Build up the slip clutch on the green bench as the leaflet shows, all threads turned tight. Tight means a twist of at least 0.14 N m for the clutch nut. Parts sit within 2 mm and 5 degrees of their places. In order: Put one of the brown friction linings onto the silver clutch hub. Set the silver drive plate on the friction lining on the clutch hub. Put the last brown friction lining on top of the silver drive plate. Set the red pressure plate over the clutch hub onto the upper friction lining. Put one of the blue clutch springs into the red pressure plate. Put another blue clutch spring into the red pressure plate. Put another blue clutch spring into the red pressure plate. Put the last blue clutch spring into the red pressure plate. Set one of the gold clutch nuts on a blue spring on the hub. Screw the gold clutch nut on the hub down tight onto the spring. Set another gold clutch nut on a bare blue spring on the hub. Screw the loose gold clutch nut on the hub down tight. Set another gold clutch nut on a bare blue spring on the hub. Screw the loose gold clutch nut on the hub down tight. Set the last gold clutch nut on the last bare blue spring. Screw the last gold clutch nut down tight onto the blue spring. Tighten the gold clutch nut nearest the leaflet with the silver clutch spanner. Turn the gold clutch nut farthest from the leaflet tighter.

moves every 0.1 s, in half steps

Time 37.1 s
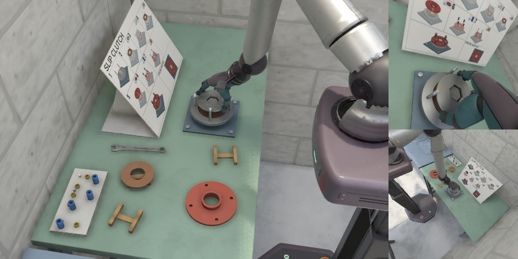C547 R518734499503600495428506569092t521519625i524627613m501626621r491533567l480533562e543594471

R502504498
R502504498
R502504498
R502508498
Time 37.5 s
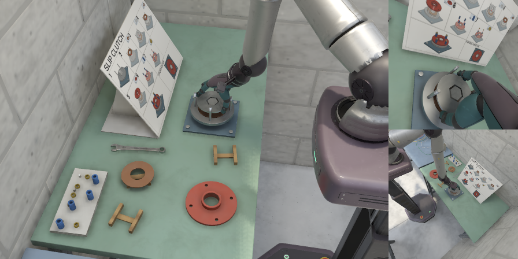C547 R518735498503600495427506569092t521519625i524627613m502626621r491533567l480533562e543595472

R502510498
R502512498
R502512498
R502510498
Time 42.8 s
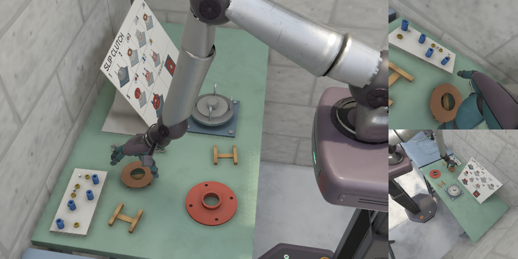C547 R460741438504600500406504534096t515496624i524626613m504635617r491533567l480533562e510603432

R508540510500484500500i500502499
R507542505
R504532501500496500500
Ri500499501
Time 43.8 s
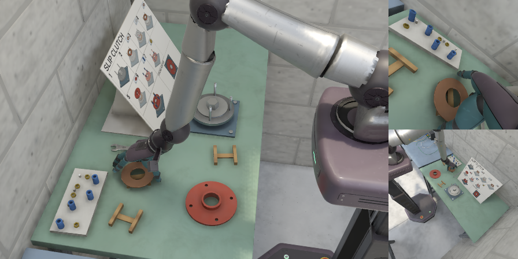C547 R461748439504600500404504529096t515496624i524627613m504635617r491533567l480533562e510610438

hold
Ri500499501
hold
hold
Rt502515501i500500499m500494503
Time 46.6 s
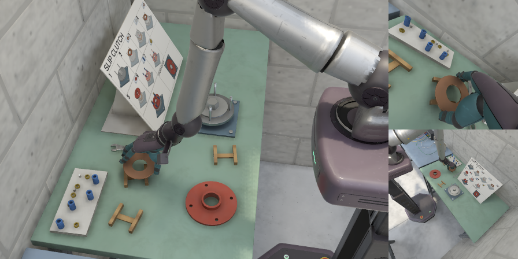C547 R467740442495600503405494531090t522518626i523623616m503622624r491533567l480533562e514604443

R607438549515520550500e544508579
R608444556514520544500
R606448563514520536500
R600456575511520522500
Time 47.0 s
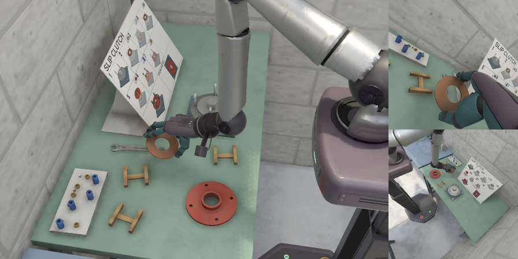C547 R483730452470595514414467540090t522518626i523623616m503622624r491533567l480533562e521605456

R595460582508522510500
R591464589504524501500
R587468592502524498500
R581474599496524491500
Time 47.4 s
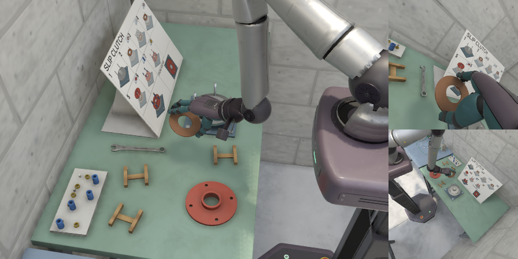C547 R497724465468593520421463548090t522518626i523623616m503622624r491533567l480533562e529601463

R574480607488522482500
R563488611477522470500
R555492613470520464500
R542496601465520460500
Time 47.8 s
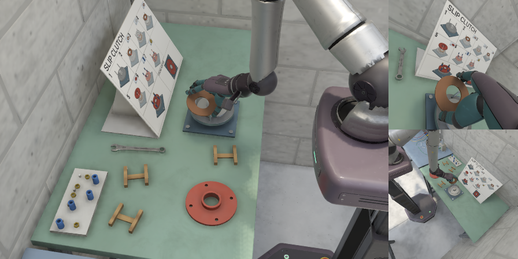C547 R510722485485598513425480563090t522517626i523623616m503622624r491533567l480533562e540589466

R535500587465518462500
R528506564476514473500
R522510546
R516510525
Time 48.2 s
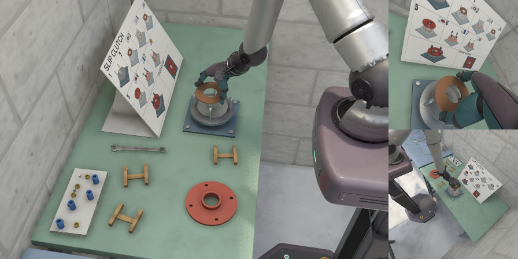C547 R516722497502600498429502570090t522518626i523623616m503622624r491533567l480533562e547584467

hold
hold
hold
hold
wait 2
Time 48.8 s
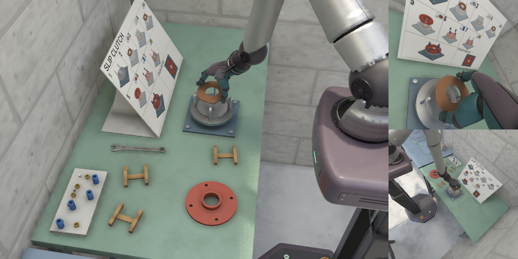C547 R517724499503600498429504570090t522518626i523623616m503622624r491533567l480533562e548585468

R502498498
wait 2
R506508499497500507500
R510516500497500513500
R510526500497500513500e540532545
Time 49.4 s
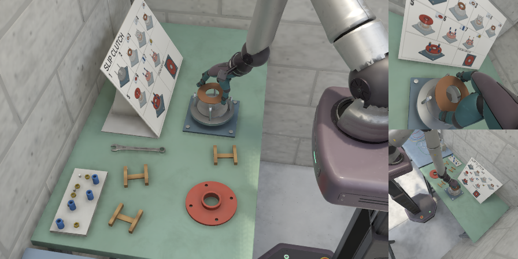C547 R517725499500600497429503570090t522518626i523623616m503622624r491533567l480533562e550586471

R506528501e522532534
R502528500
R500528498
R502524498
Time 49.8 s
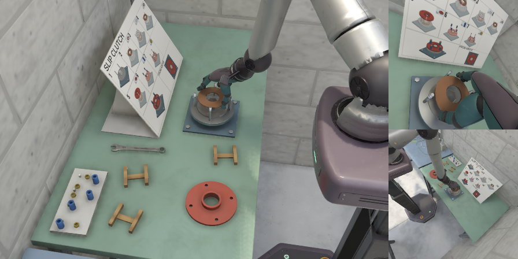C547 R518731499497600496429501570090t522518626i523623616m503622624r491533567l480533562e553592476

R502520498
R502512500
R502510498
R503508497
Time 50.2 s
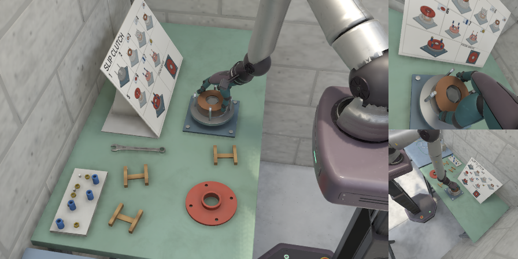C547 R517733499497600496429501570090t522518626i523623616m503622624r491533567l480533562e552595477

R503506497
R502506500
R502506500
R502506498
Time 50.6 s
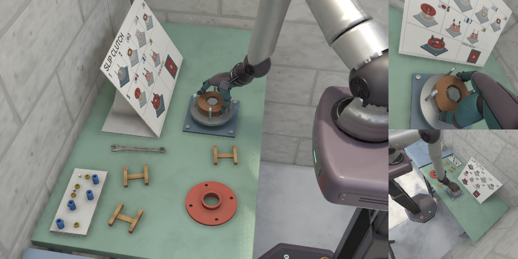C547 R518735499497600496429501570090t522518626i523623616m503622624r491533567l480533562e551596477

R502506498
R502510498
R502514498
hold
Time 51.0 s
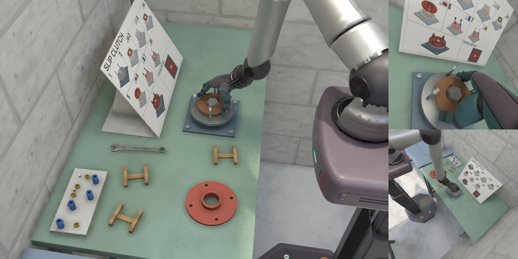C547 R518737499497600496429501570090t521518626i523623616m503622624r491533567l480533562e551598478

hold
hold
hold
Rt499489499i500502498m500506497
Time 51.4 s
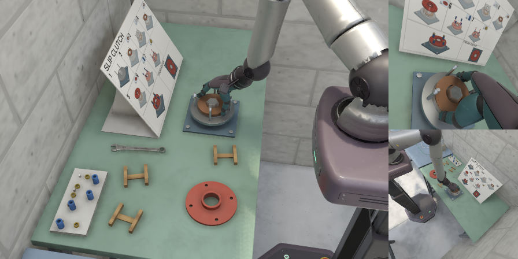C547 R518737499497600496429501570090t521518626i523623616m503622624r491533567l480533562e550598478

Rt498486499
Rt498486499m500506497
Rt498489499i500502499m501506497
Rt499494499
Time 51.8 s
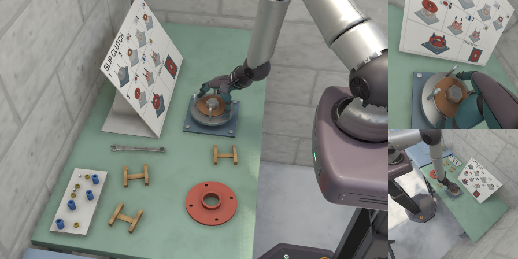C547 R518737499497600496429501570096t519501625i523622616m503630620r491533567l480533562e550598478

hold
Rt500498500i500502499
Rt500499500i500502498
hold
Rt500499500
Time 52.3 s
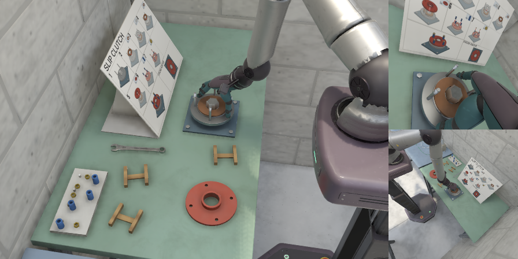C547 R518737499497600496429501570096t519498625i523622616m504632619r491533567l480533562e550598478

Ri500502498m501500499
hold
Rt499498500i500502499
hold
R502486498t499498499
R502460498i500502498
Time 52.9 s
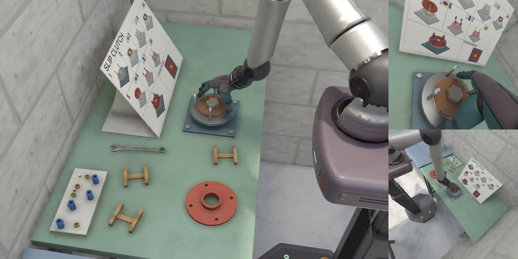C547 R518737499497600496429501570096t518496625i523623615m504632618r491533567l480533562e550598478

R494436483505498505500t500499500i500502499
R484424456515494511500t501500500
R469438421525486521500
R456462389537482531500t500501500
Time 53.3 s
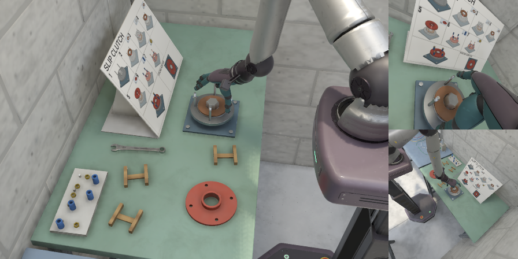C547 R516727495493600501428494569096t518496624i523624615m504632618r491533567l480533562e549590472

R451486367542478536500i501502498
R457502356538476533500
R466510352525474523500e423592486
R474516350511472514500i500502498
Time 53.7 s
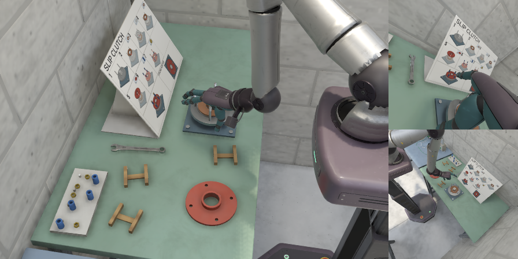C547 R506724471472594521422465552096t518496624i524623616m504632618r491533567l480533562e535601469

R482520348502470508500
R488522349497468503500i500502498
R494526350492470490500
R503528352488472472500i500502498
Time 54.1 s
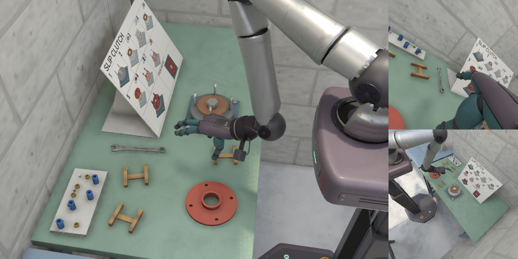C547 R503728445467593515415464538096t518496624i523621617m504632618r491533567l480533562e525612463

R509530363484474454500e459470435
R514528376482474447500i500502498
R515530399484478452500
R516534421489484468500
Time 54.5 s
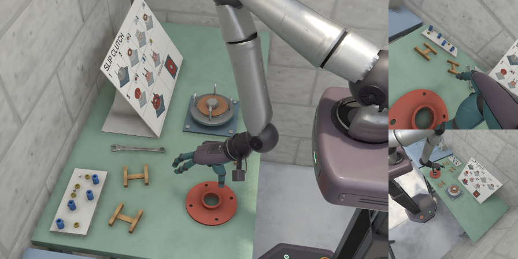C547 R505734423492600503404492527096t518496624i523619618m504632618r491533567l480533562e518606452

R511532448494492483500i500503498
R509520474
hold
hold
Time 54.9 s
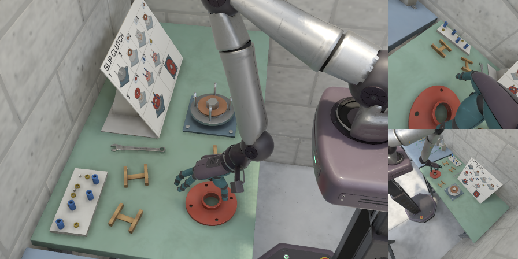C547 R507738416500600501403500523096t518496624i523619618m504632618r491533567l480533562e515609448

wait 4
R500500502
hold
Ri500502498
hold
hold
Ri501503498
Rt499498500i501499500m500496502l501501500
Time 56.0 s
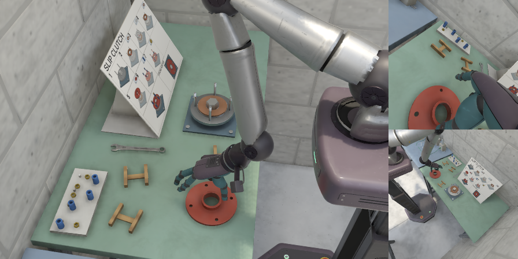C547 R507738417500600500403500523096t518496624i523617619m504632618r491533567l480533562e515609448

Rt498495500i501494503m501488505r499502499
Rt497493499i501491504m502480506r499503501l500503499
Rt498494498i500492503m502480505r499506499l499504498
Rt499496499m501486503r500503500l499503499
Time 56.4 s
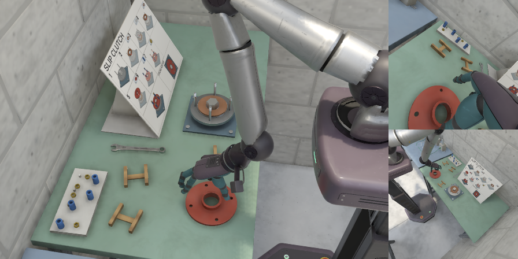C547 R507738417500600500403500523096t516490624i524605624m506613624r491536567l480536561e515609448

Rr500502500
Rr500502500l500501500
hold
Rt500502501i501502500m500499500l500501499
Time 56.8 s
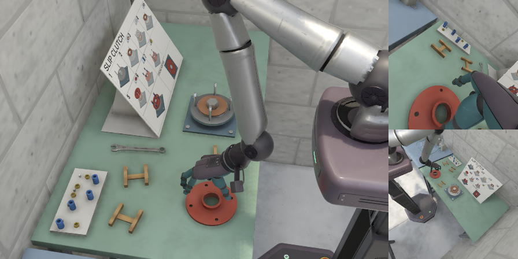C547 R507738417500600500403500523096t515487623i523601626m506606626r490539567l479538561e515609448

Rt500512502i501491500m500488500
R506500501
R509500502t499514501i500490500m500489500
R511502502t499505500i500500499m500499500
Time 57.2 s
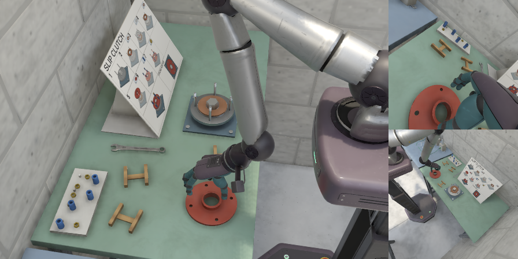C547 R507738417500600500403500523076t515502625i524591626m506594626r490540567l479539560e515609448

R509504502t500507501i500498500m500497500r500501498l500501499
R509508502t500502500i500497500m500496500r500501500
R509510502500502500500
R509512502t500499499i500497500m500495500l500500501
